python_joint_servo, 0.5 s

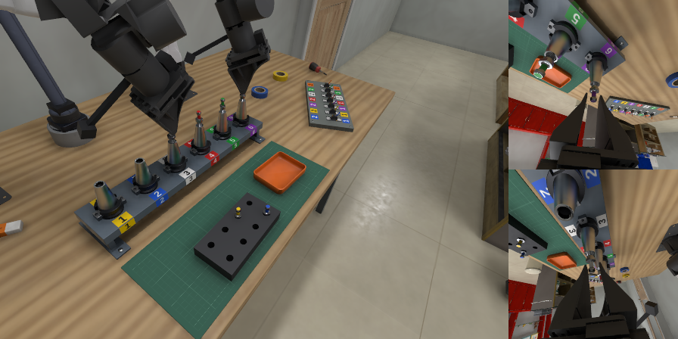R joints 46 17 79 55 72 -29, 336 32 154, 9 54 -84, -98 18 1, 20. L joints 9 -6 102 63 105 33, 355 272 156, 38 19 -90, -44 90 0, 20. Camera 686 -269 472, -32 65 -69, 85 52 9
right.servo_j([0.803, 0.305, 1.377, 0.965, 1.260, -0.503])
right.gripper.move(0.020)
left.servo_j([0.161, -0.106, 1.786, 1.092, 1.824, 0.573])
left.gripper.move(0.020)

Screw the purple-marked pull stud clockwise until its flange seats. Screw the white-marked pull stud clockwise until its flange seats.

right.servo_j([0.758, 0.437, 1.180, 1.200, 1.067, -0.963])
right.gripper.move(0.000)
left.servo_j([0.200, -0.013, 1.688, 1.261, 1.976, 1.070])
left.gripper.move(0.000)
